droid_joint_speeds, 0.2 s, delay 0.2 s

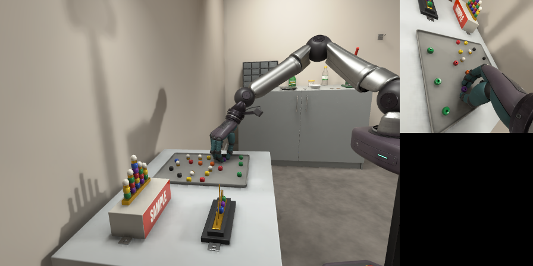R joints 67 62 60 94 -37 28 -36, 574 -152 19, 0 0 -100, 86 51 0, 18, tips 14 30 124, 23 64 125, 6 64 125, -10 40 66, -22 39 59. Torso joints 634. Base. Camera 691 768 365, -3 -96 -26, -100 5 -5

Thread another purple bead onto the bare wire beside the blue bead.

[0.00, 0.00, 0.00, 0.00, 0.00, 0.00, 0.00, 0.91, 0.000, 0.000, 0.000, 0.000, 0.000, 0.000, 0.000, -0.005, 0.000, 0.000, 0.000, 0.000, 0.000, 0.000, 0.000, 0.000, 0.000, 0.000, 0.00]
